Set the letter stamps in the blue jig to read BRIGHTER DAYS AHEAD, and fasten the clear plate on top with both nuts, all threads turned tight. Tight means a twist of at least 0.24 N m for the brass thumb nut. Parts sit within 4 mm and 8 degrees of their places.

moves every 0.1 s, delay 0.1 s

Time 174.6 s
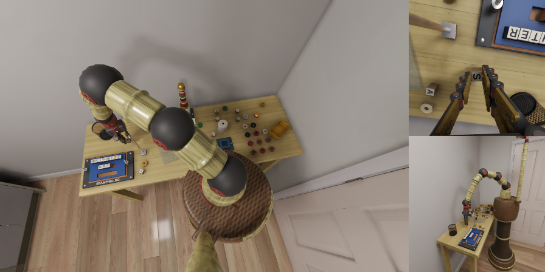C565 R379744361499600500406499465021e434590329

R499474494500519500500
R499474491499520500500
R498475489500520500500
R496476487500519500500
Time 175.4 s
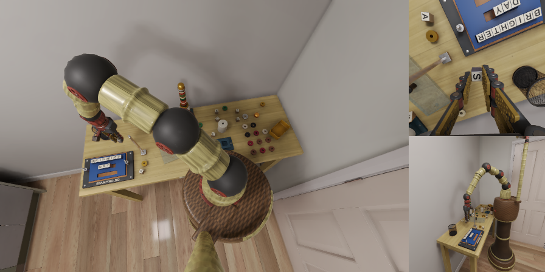C565 R375724352499600501403499523021e437575319

R493488479499520500500
R491490478499519500500
R490493478500519500500
R490496477500519500500
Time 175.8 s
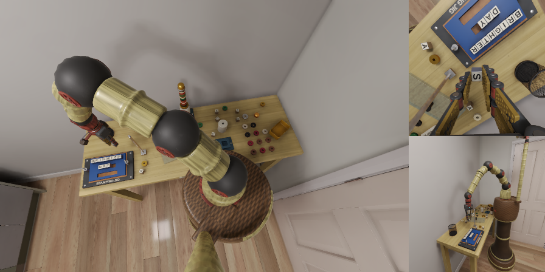C565 R371721344499600501411499546021e436573316

R491500477500519500500
R491504477500519500500
R492507479500520500500
R492511480500520501500
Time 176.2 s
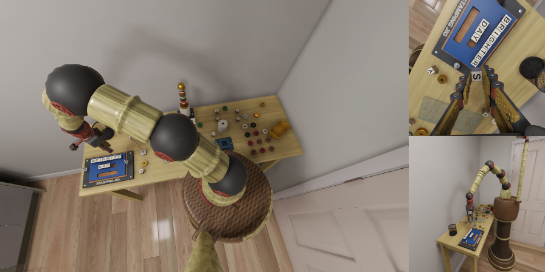C565 R366722334500600501430500571021e433575309

R493513483500519501500
R494516484500519501500
R495518486500519501500
R496520488500519500500
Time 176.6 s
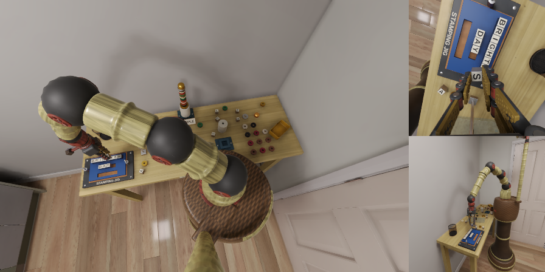C565 R363728327500600501452499588021e429580306

R497521490500519500500
R498520494500517501500
R500519497500513501500
R502515499500508501500
